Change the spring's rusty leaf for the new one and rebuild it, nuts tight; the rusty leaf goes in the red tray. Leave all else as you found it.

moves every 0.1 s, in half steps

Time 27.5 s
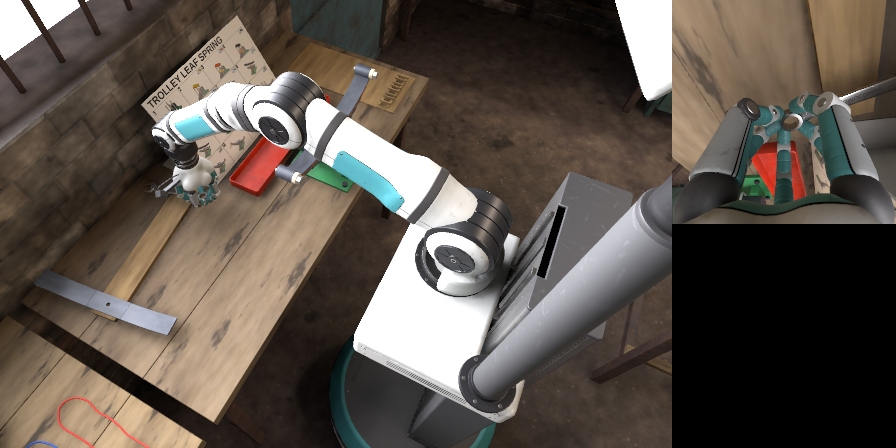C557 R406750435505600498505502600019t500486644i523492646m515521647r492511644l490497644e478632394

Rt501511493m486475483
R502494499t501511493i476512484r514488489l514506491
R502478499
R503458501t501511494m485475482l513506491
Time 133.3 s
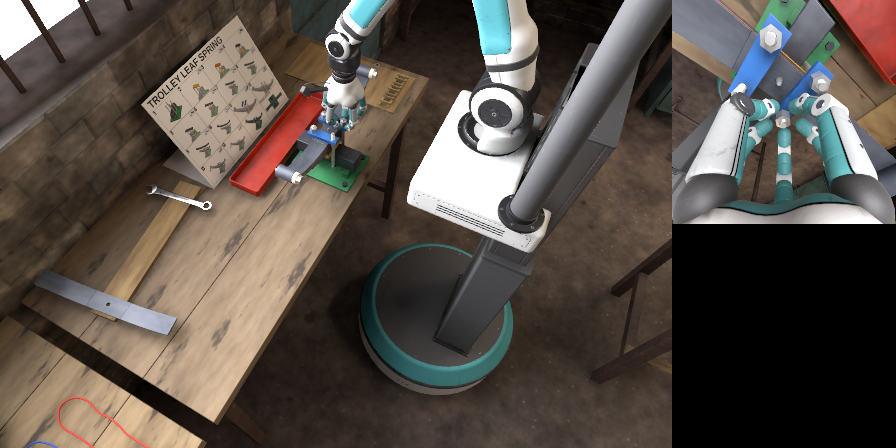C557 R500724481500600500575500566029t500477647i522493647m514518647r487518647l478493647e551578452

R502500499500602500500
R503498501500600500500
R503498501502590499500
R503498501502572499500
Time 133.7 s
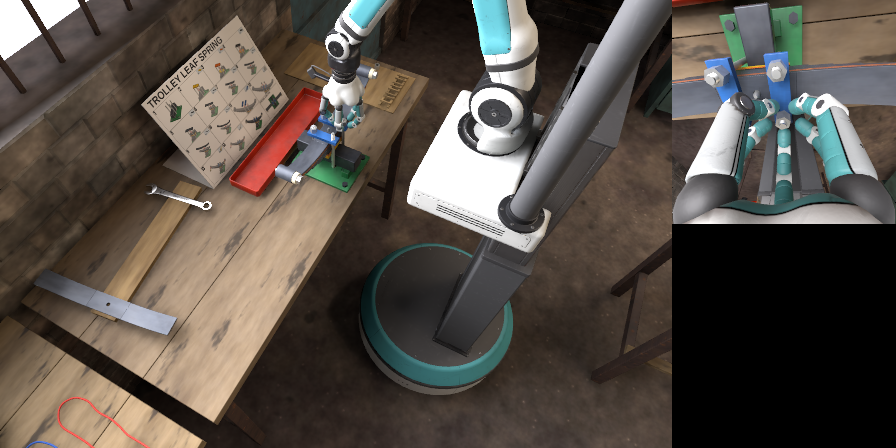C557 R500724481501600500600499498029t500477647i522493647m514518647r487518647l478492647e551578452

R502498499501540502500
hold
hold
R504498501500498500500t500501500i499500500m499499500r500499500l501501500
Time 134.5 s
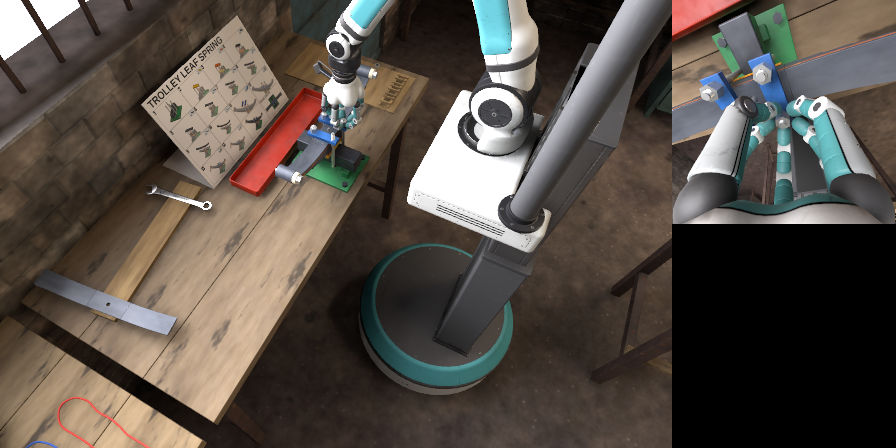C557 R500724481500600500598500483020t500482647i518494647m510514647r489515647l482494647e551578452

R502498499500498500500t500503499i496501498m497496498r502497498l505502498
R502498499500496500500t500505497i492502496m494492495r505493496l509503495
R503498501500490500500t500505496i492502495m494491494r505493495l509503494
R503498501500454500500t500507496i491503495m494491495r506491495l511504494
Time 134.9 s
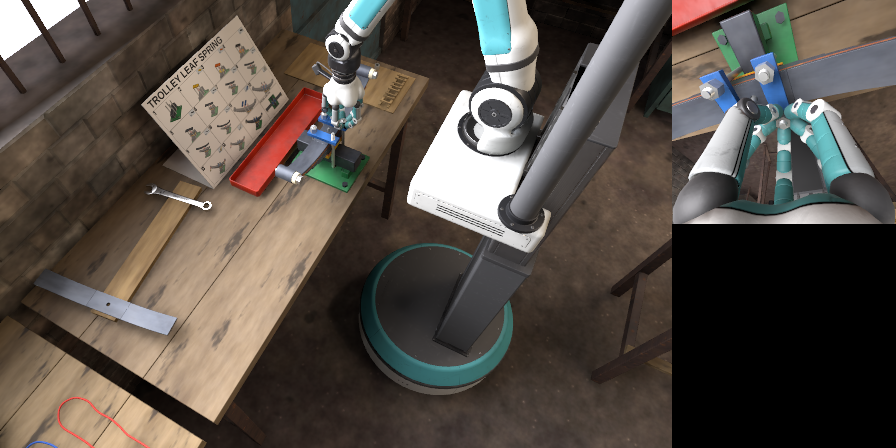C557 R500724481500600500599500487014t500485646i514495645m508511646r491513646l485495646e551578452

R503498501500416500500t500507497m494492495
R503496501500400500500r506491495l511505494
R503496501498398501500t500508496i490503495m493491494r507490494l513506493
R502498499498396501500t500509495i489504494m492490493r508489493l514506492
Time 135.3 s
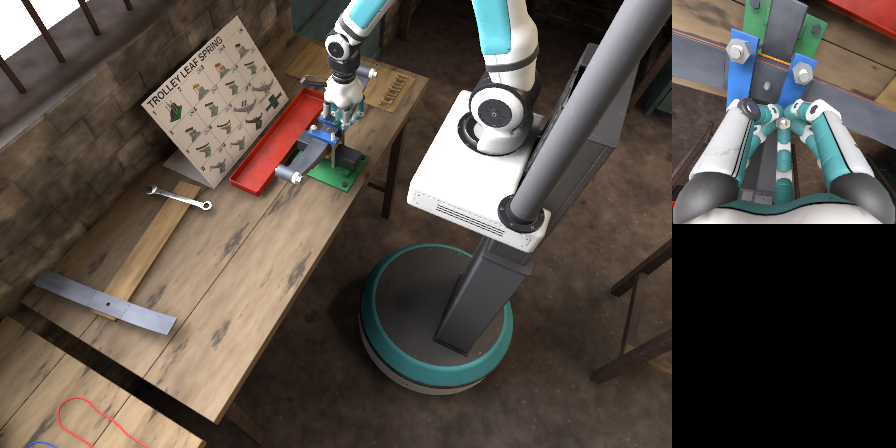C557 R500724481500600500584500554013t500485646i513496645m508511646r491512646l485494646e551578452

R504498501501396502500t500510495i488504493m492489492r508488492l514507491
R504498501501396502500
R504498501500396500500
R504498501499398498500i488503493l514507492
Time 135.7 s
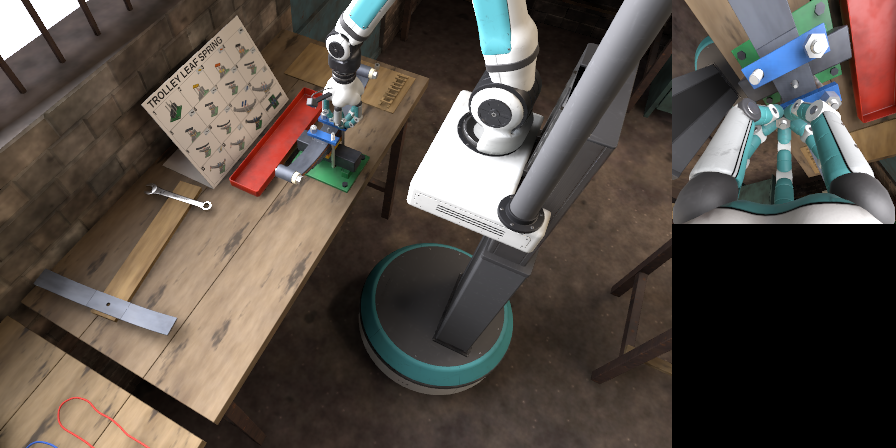C557 R500724481500600500521500598013t500485646i513496645m508511646r492512646l486494646e551578452

R504498501500398500500
R504498501500396500500
R504498501500396500500
R504498501500396500500
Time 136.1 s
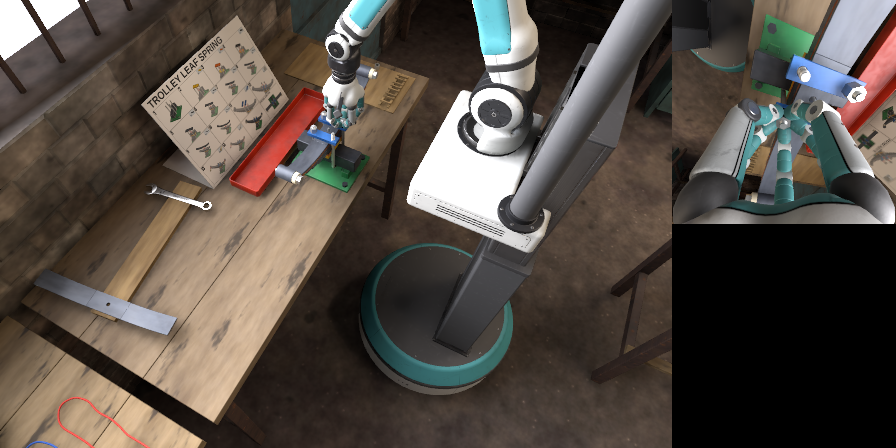C557 R500724481500600500445500584013t500485646i513496645m508511646r492512646l486495646e551578452

R505498502500396500500
R505498502500396500500
R505498502500398500500
R505498502500398500500m490489492r506487492
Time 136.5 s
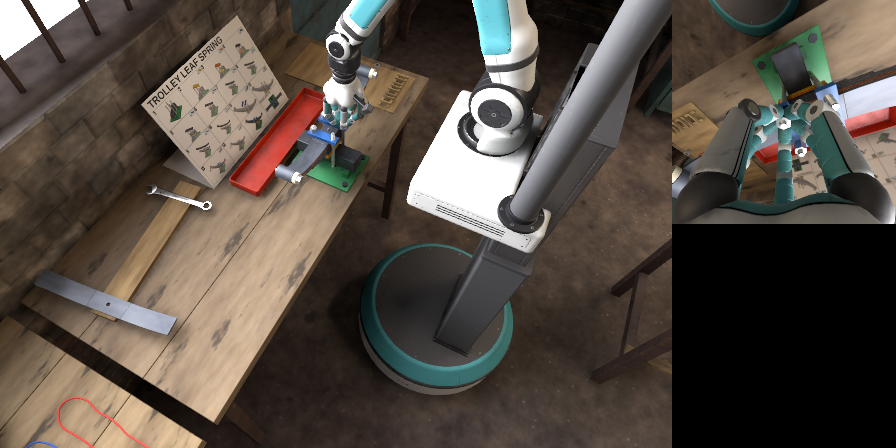C557 R500724481500600500402500520013t500486646i513496645m509511646r492513646l486495646e551578452

R505498502500396500500
R505498502500396500500
R503498503500396500500
R503500503500396500500
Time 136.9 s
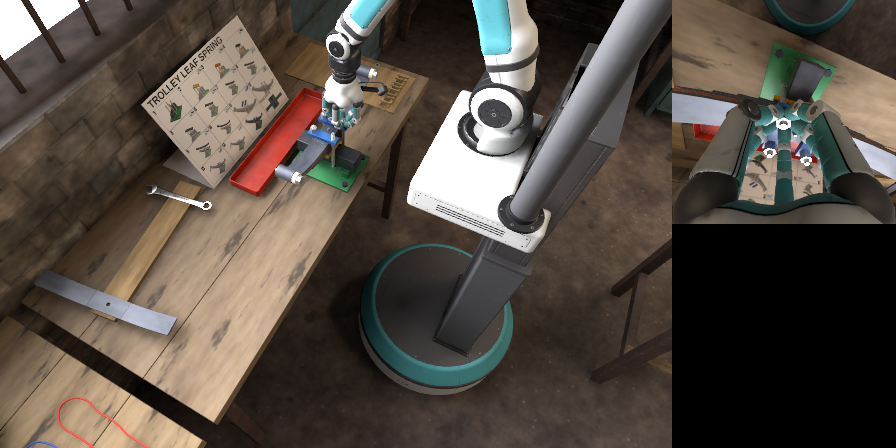C557 R500724481500600499417499444013t500486646i513496645m508511646r492513646l486495646e551578452

R503500503502396499500
R503498503502398499500
R503498503500398500500
R503500503500396500500
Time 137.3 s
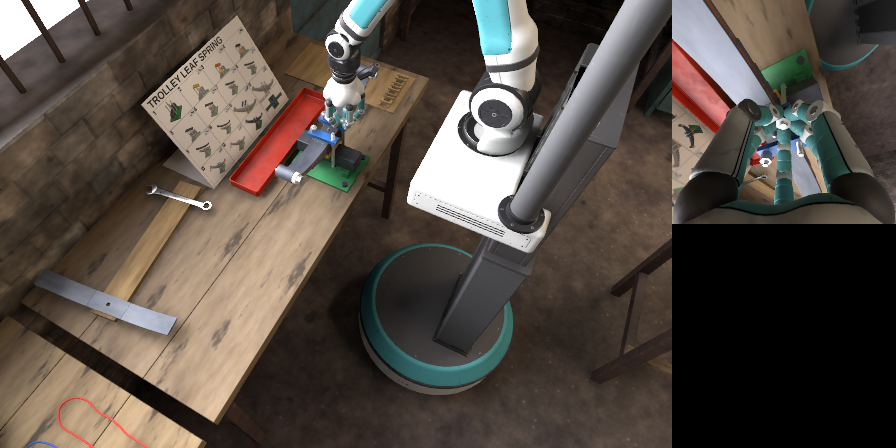C557 R500724481500600500481500402013t500486646i513496645m508511646r491513646l486495646e551578452

R503500503500396500500
R503500501500402500500i489502494m492489492l513508492
R503500501500414500500
R503500501500440500500
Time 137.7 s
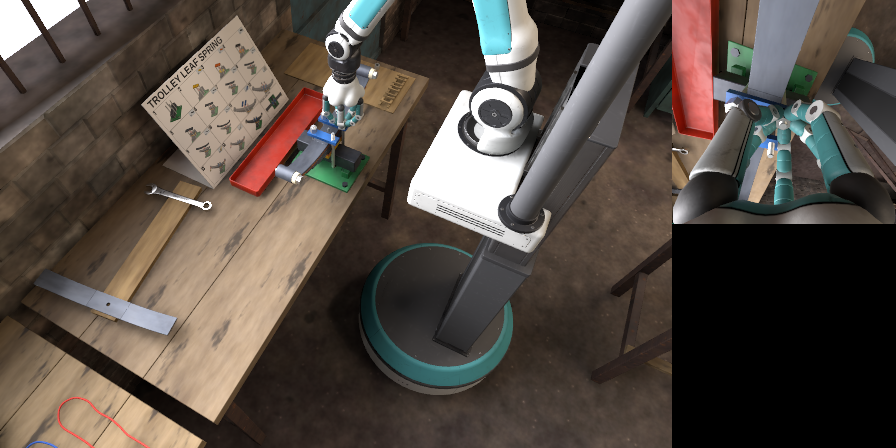C557 R500724481500600500551500414013t500486646i513496645m508511646r491513646l485495647e551578452

R503500501500474500500
hold
hold
Rt500506497i492501496m494492495r504490494l509506494
R503500501500502500500t500502499i498500499m498498499r501497499l503502499
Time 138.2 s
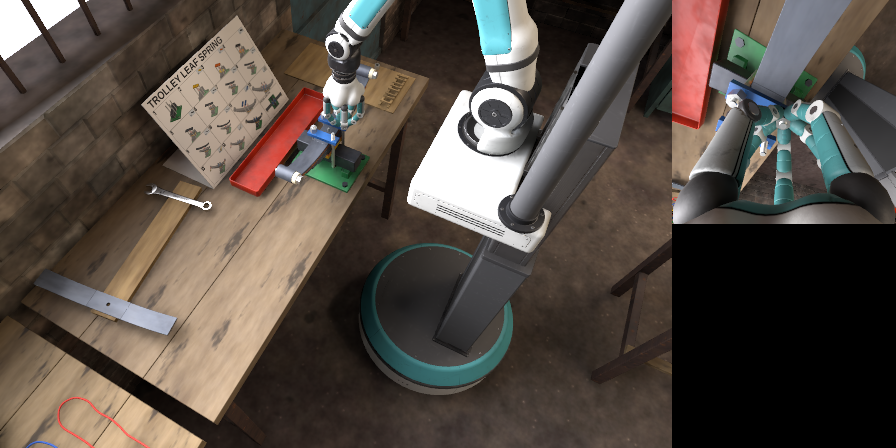C557 R500724481501600500561500421013t500486646i513496645m508511646r491513646l485495647e551578452

R503500501500504500500t500499500i501500500m500501500r500501500l499500500
hold
R503500501500504500500t500499500i501500500m500501500r500501500
R503500501500510500500m501501500r499500500l499500500
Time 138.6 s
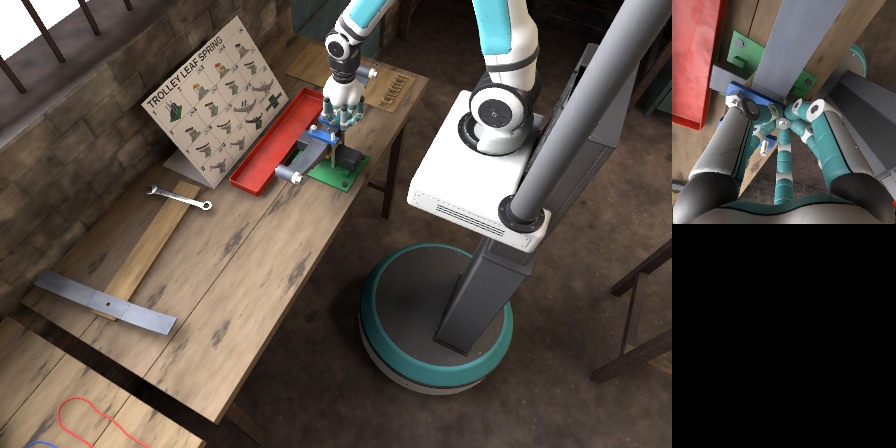C557 R500724481501600500559500419016t500484646i514496645m509513646r491515647l484495647e551578452

R503500501500546500500t500497500i503499500m502503500r498502500l497499500
R503500501501584502500t500494500i506498500m505506499r496505499l494498499
R502498499501598502500t500494500i507498500r496505499
R502498499500602500500i505498501m503504500r497503500l496499500
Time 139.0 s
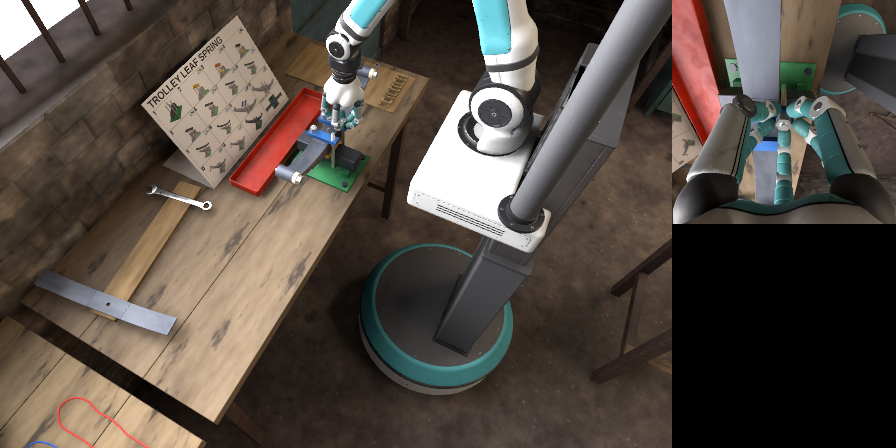C557 R500724481500600500510500401027t500479646i519494645m512517646r488518646l479493646e551578452

R503498501500602500500r499501501
R503498501500602500500
R503498501500602500500t500499500
R502498499500602500500m500500501
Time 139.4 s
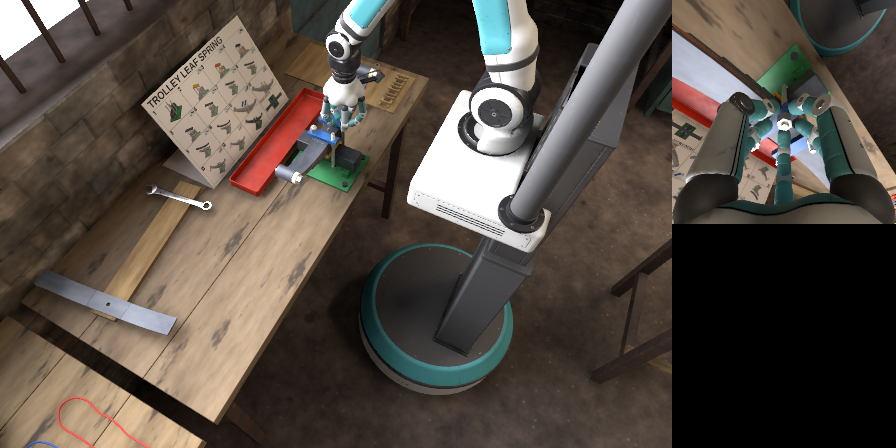C557 R500724481500600500437500422030t500477646i521493646m514519646r486519647l478493647e551578452

R502498499500602500500
R503498501500602500500i501500500
R503500501500602500500
R503500501500602500500
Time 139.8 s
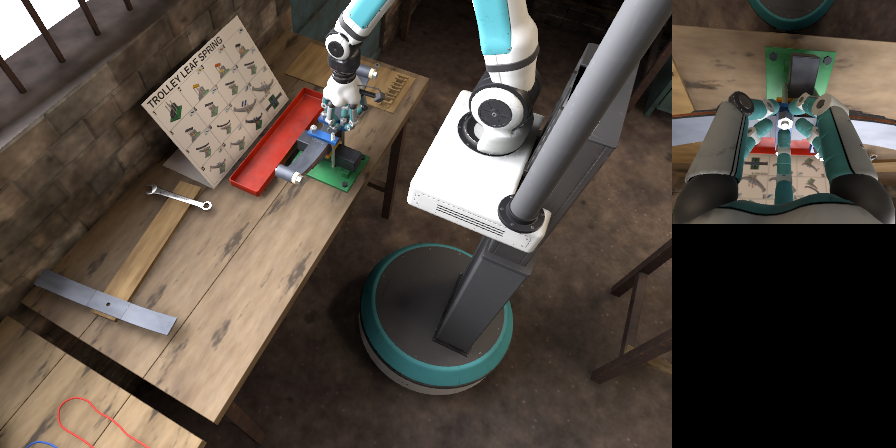C557 R500724481500600500401500489031t500477646i522493646m514519647r486519647l478493647e551578452

R502498499501602502500
R502498499501602502500
R504498501500602500500
R504498501498602501500
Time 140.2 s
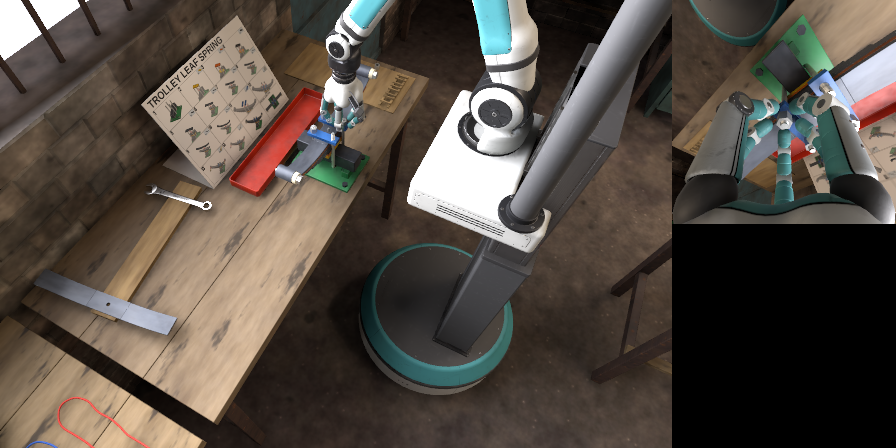C557 R500724481500600500422500562031t500477646i522493646m514519647r486519647l478493647e551578452

R503498501498602501500
R503500501500602500500
R503500501500602500500
R502498499500602500500
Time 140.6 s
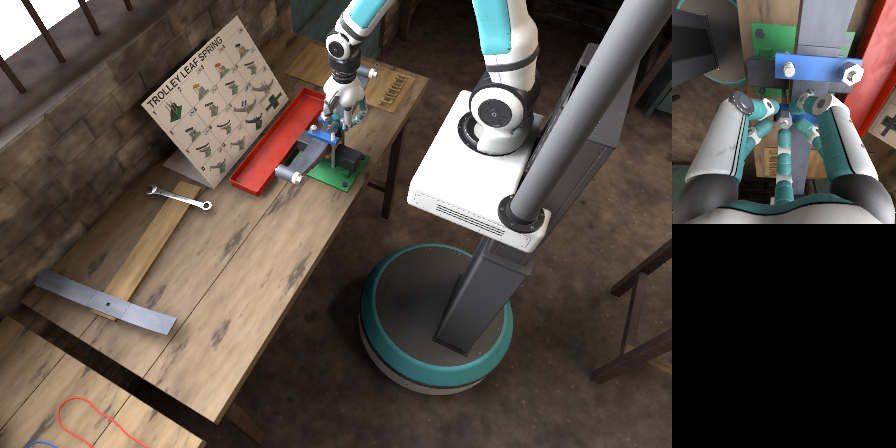C557 R500724481500600500488500599031t500477646i522493646m514519647r486519647l478493647e551578452

R502498499500602500500
R503498501500602500500
R503498501500602500500
R503498501500602500500
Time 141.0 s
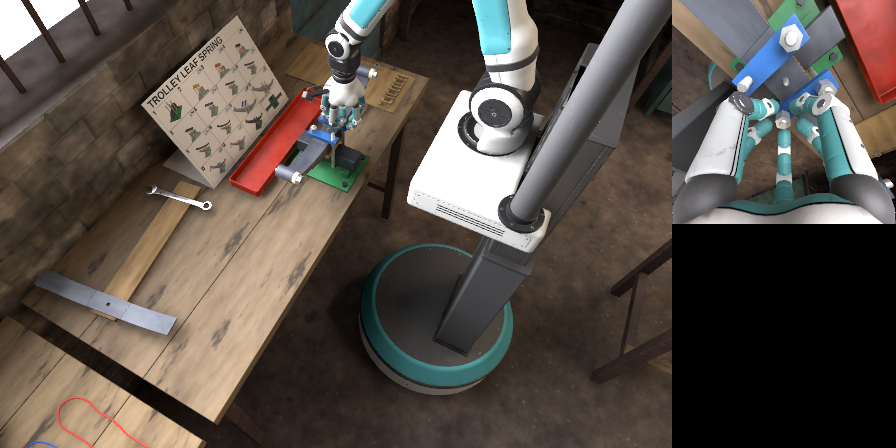C557 R500724481500600500561500579031t500477646i522493646m514519647r486519647l478493647e551578452

R504498499500602500500
R504498499500602500500
R503498501502596499500
R503500501502586499500
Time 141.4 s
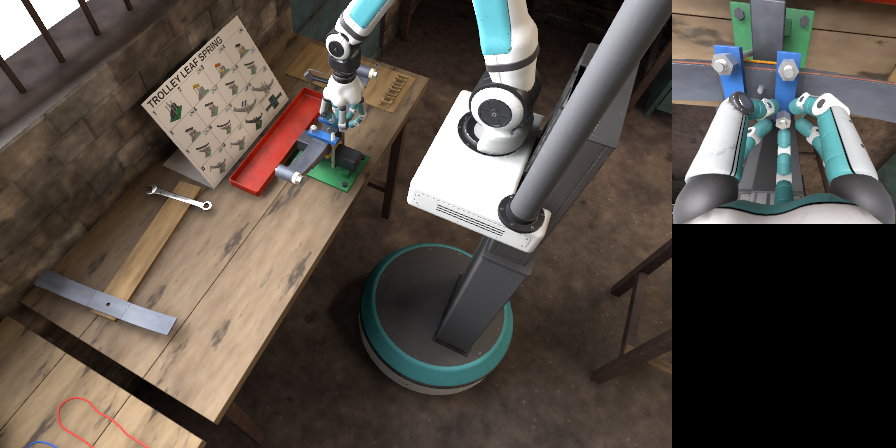C557 R500724481500600500599500514031t500477646i522493646m514519647r486519647l478493647e551578452

R502500499500560500500
R502498499500526500500
hold
hold
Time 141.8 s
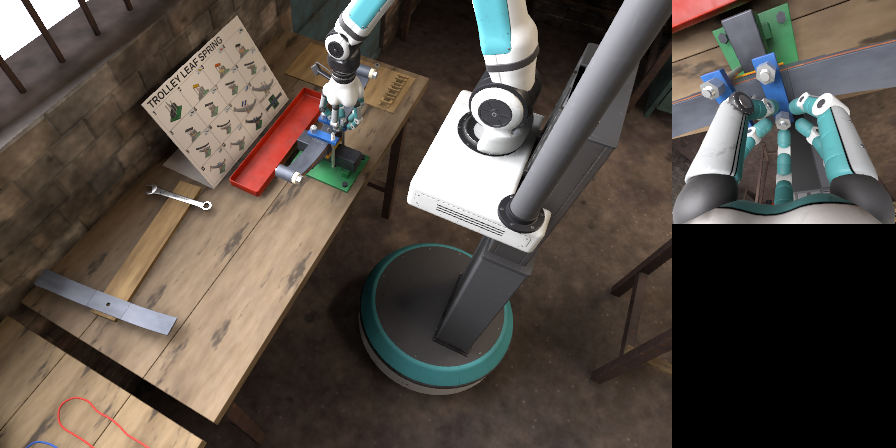C557 R500724481501600500599499487031t500477646i522493646m514519647r486519647l478493647e551578452

Rm499499500r500499500
R503498501501498502500t500503500i497501500m497496500r502496500l504501500
Rt500504500i496501500m497495500r503496500l505501500
R504500501500496500500m497495500r503496500
Rt500504501i496501501m497496500r504495500l505502500
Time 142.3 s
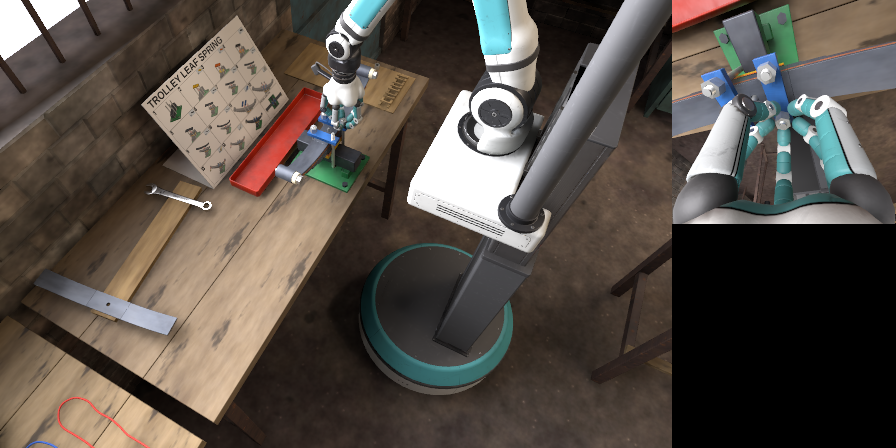C557 R500724481500600500599500489022t500480646i519494646m511515647r489516647l481494647e551578452

R502498499500496500500t500504501i496501501l505502500
Rt500505500i495501500
R503498501500498500500t500502498i495501497m496495497r503495497l505501497
R503500501500490500500t500505496i490503493m493490493r507491493l509503494
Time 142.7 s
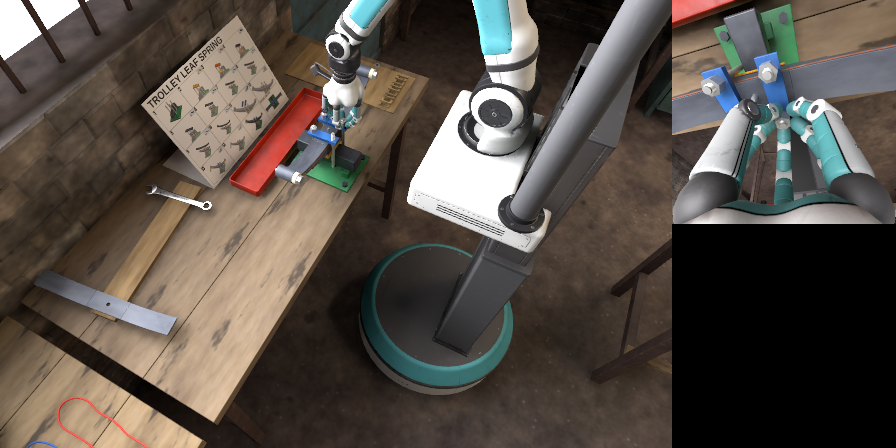C557 R500724481500600500600500491016t500484647i517495648m509513647r490513648l484495647e551578452

R503500501498454501500
R503498501498416501500i493502496m494492495l508504495
R503496501500400500500t500506497i492502496m494492495l509505495
R502496499501396502500t500507496i491503495m493491494r507491494l511506494
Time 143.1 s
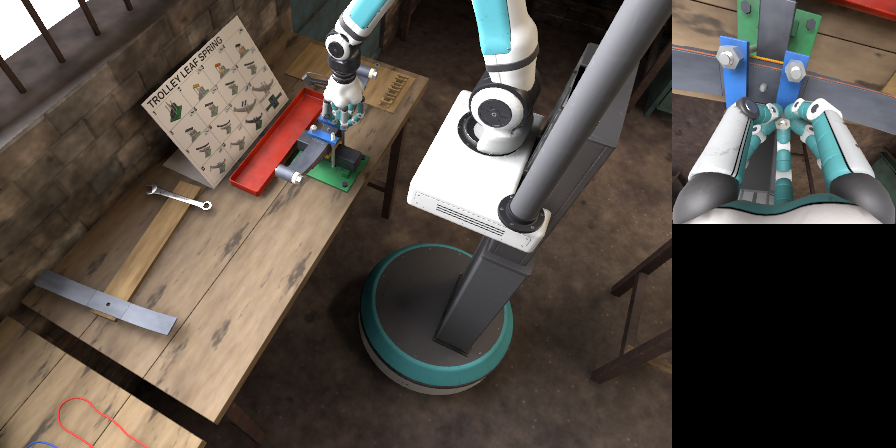C557 R500724481501600500590499543014t500484646i514495645m508511646r491512646l486494646e551578452

R502496499501396502500t500508496i489504494m492489493r508490493l512506493
R503496501500398500500m491488491r509489492l512506492
R502496499500396500500
R504496499500396500500
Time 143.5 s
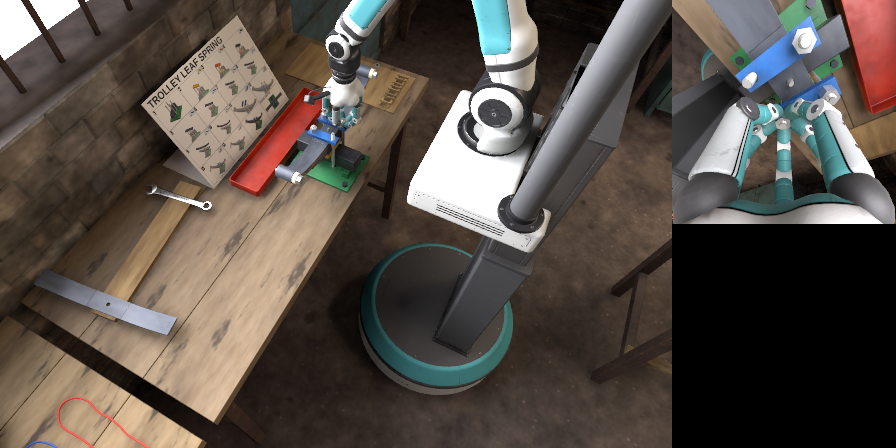C557 R500724481500600500533500595013t500485645i514495645m509511646r491511646l486495646e551578452

R504496501500396500500
R504496501500396500500
R504496501500398500500
R504496501499398498500
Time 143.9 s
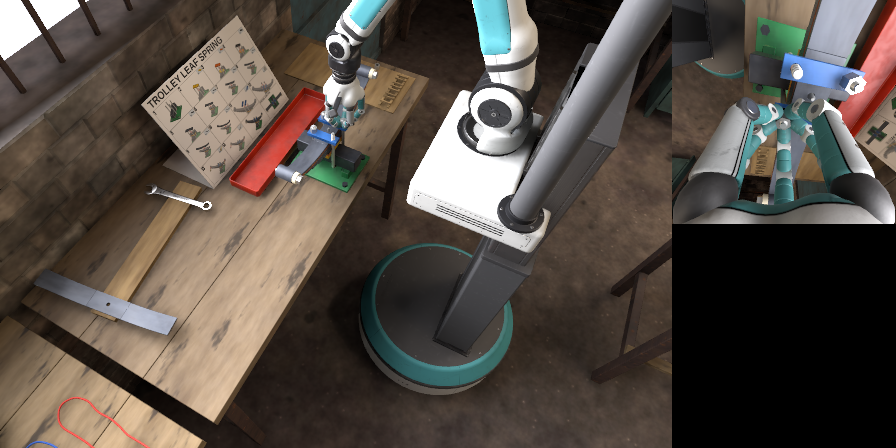C557 R500724481499600501456499590013t500485645i514495645m509511646r492511646l486495646e551578452

R504496501499396498500
R504496501500396500500
R506496500500396500500
R505496502500396500500
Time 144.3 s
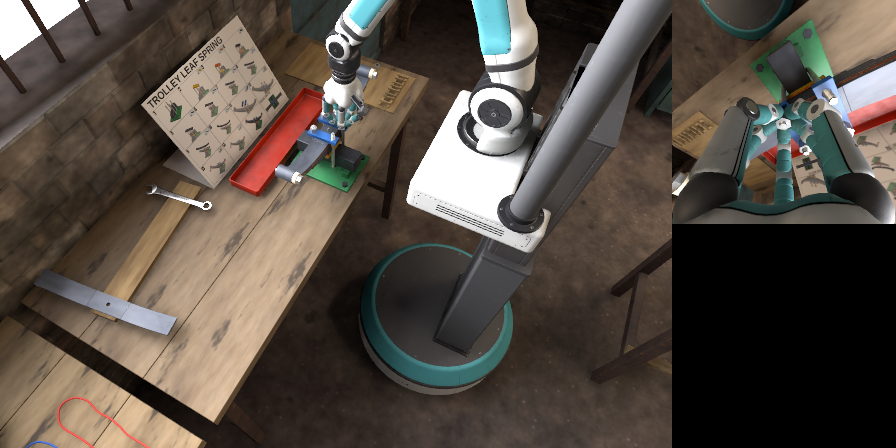C557 R500724481500600500405499532013t500485645i514495645m509511646r492512646l486495645e551578452

R505496502499398498500
R505496502500398500500i488503493m490488491r508489492
R505496502500396500500
R505496502500396500500
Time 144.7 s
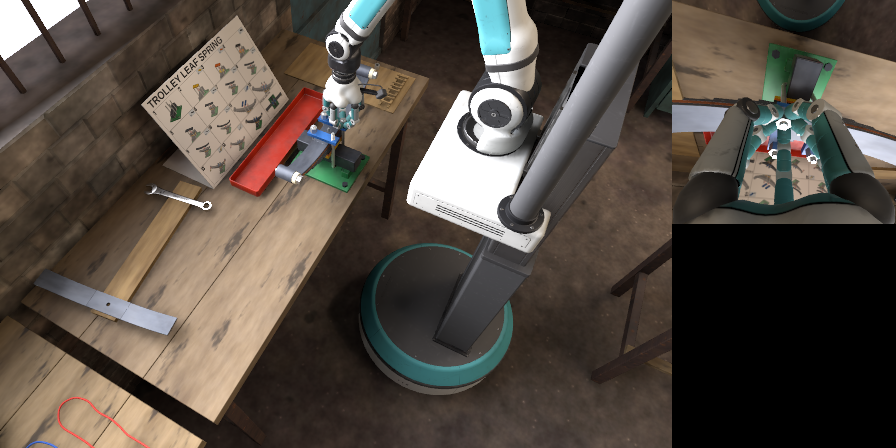C557 R500724481500600500411500455013t500485645i514495645m509512646r491512646l486495645e551578452

R505496502500396500500
R505496502500396500500
R503496503500396500500
R503496503500396500500
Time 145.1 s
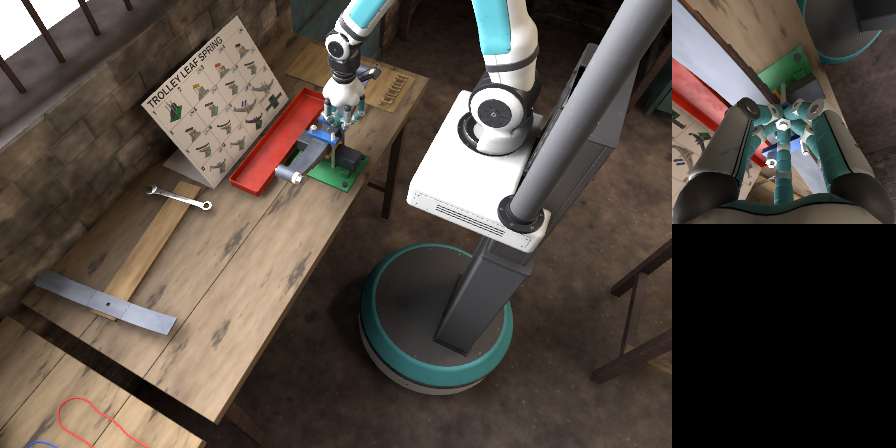C557 R500724481500600499469499405013t500485645i514495645m508512646r491512646l486495645e551578452

R503496503501398502500
R503496503501398502500
R503496503502402499500
R503496503502412499500
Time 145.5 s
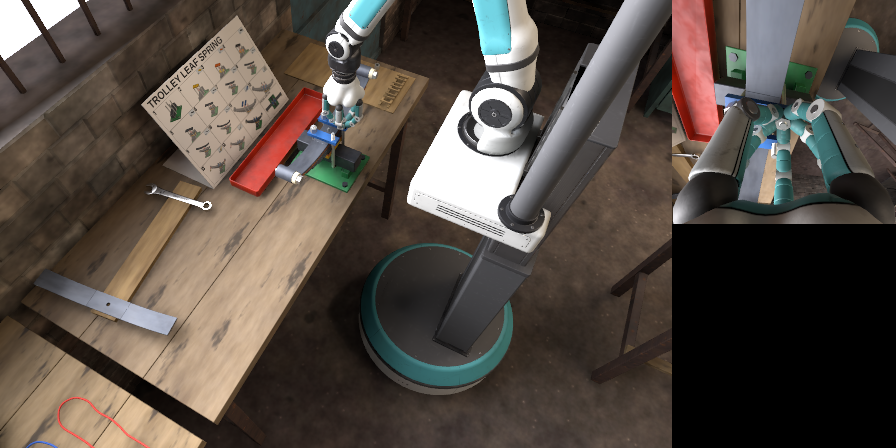C557 R500724481501600500544500410013t500485645i514495645m508511646r491512646l486495646e551578452

R503496503501440502500
R503496503501474502500
hold
Ri490504494m491487491
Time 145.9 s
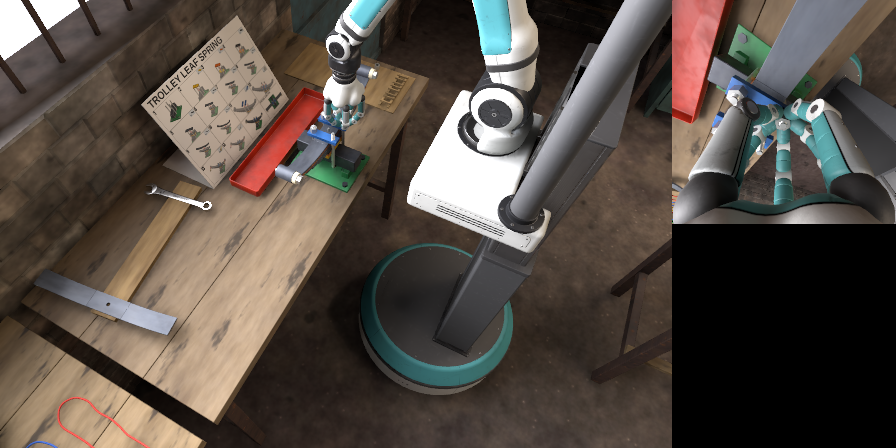C557 R500724481500600500567500426013t500485645i514495645m508511646r491512646l486495646e551578452

Rm491488491l512506493
R501496502500502500500t500503499i495502498m496494497r504495497l506503497
R501496502500504500500t500499500i500499500m499500500r500500501l500499500
Rm500501500r500501500l499500500
R503498501500504500500i501500499r500500499
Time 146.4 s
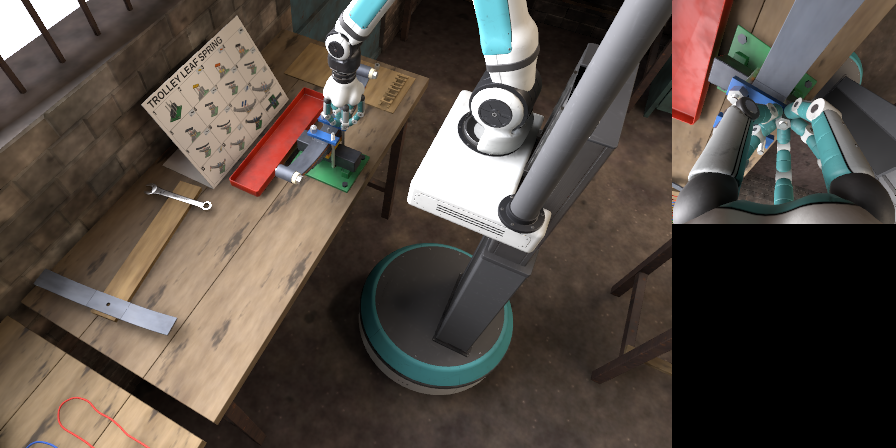C557 R500724481500600500566500425017t500484646i515494646m509513647r490513647l484495646e551578452

R503498501500504500500t500499500i501500499m500500499r500500499l499500499
R503498501500504500500t500498499i502500499m501501499r499501499l499499499
R503498501500530500500t500495500i505499500m503504499r497504499l495498500
R503498501500570500500i505499501m505506499r496505499
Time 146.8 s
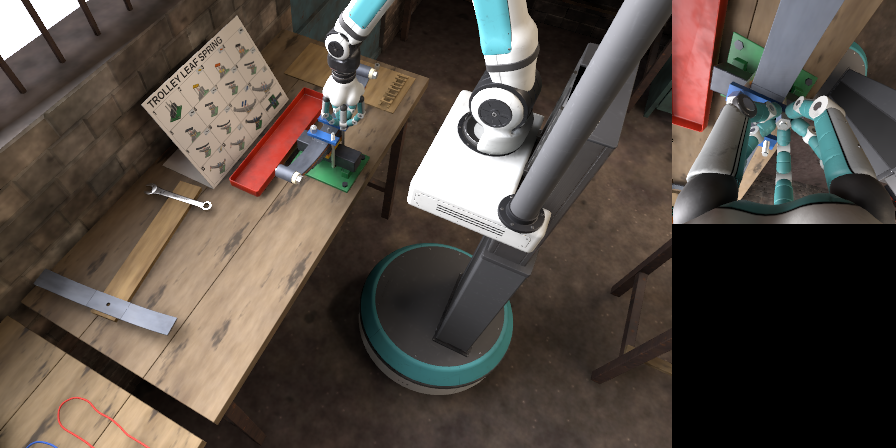C557 R500724481501600500551500414022t500480645i518494645m511515646r489515646l482494646e551578452

R503498501500594500500t500496501i505499502m504505500r497504500
R503498501501602502500m502503501l498500501
R504500499501602502500t500498501i502499501r500501501
R504500499500602500500
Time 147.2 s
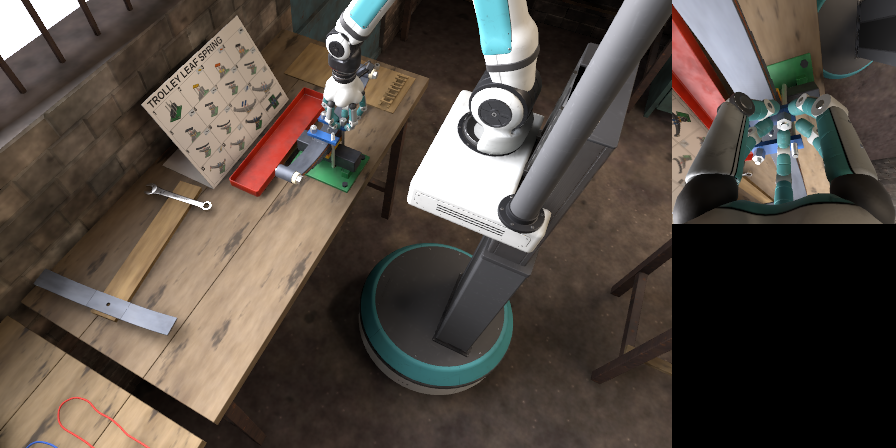C557 R500724481500600500477500403030t500477646i521493646m514519646r486519646l479493647e551578452

R503498501500602500500l499500500
R503498501500602500500
R503498501498602501500
R502498499498602501500
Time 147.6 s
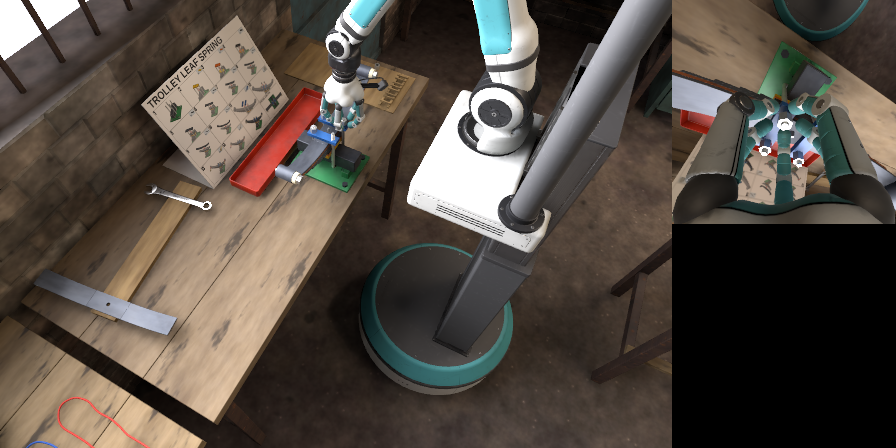C557 R500724481500600500415500447030t500477647i522493646m514519647r487519647l478493647e551578452

R502498499500602500500
R503498501500602500500
R503498501500602500500
R503500501500602500500
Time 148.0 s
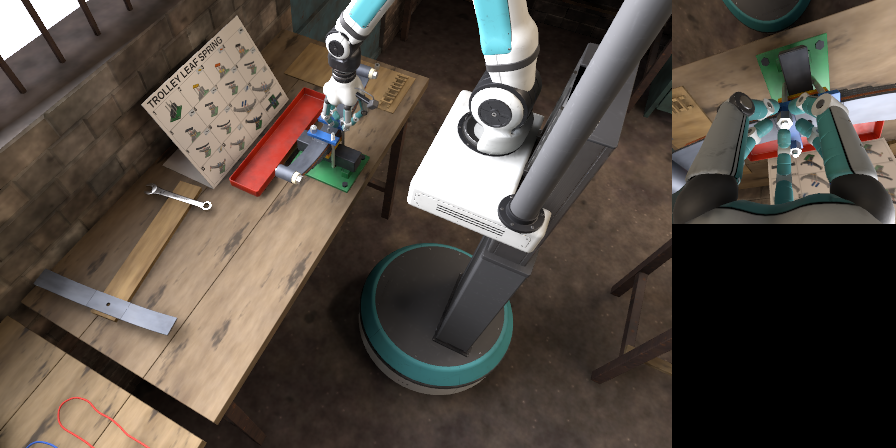C557 R500723481500600500403500522030t500477647i522493646m514519647r487519647l478493647e551578452

R502500499500602500500
R504498499500602500500
R504498501500602500500
R503498501500602500500
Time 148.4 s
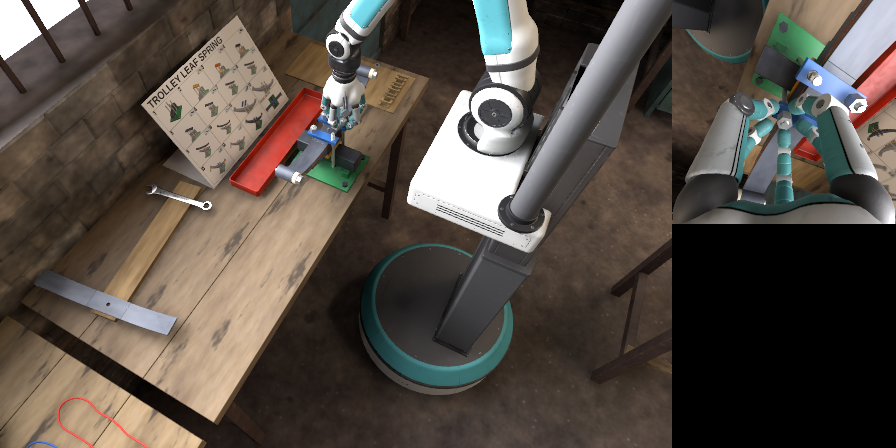C557 R500724481500600500446500584030t500477647i522493646m514519647r487519647l478493647e551578452

R503498501500602500500
R503498501500602500500
R502498499500602500500
R502498499501602502500
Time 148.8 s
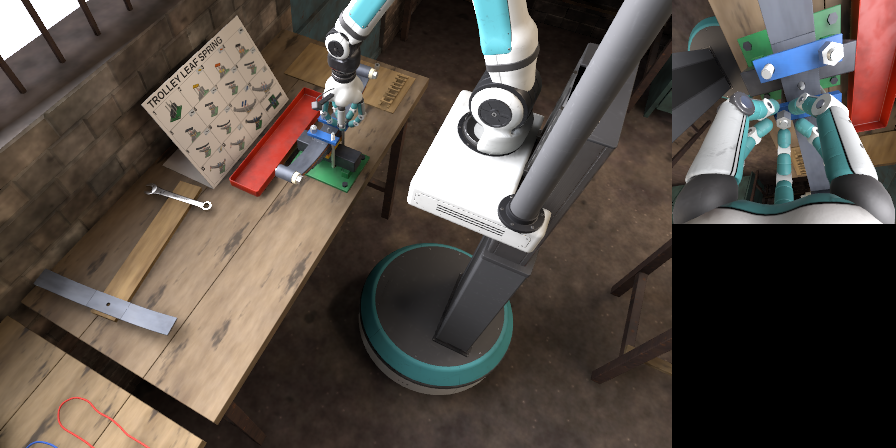C557 R500724481500600500521500598030t500477647i522493646m514519647r487519647l478493647e551578452

R503498501501602502500
R504498501500602500500
R504500501500602500500
R502500499500602500500
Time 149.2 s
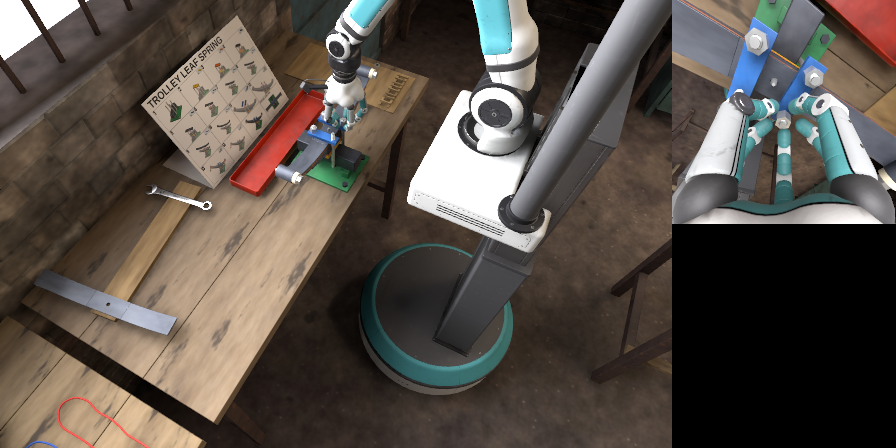C557 R500724481500600500584500554030t500477647i522493646m514519647r487519647l478493647e551578452

R502498499500600500500
R503498501500590500500
R503498501500572500500
R503498501500540500500
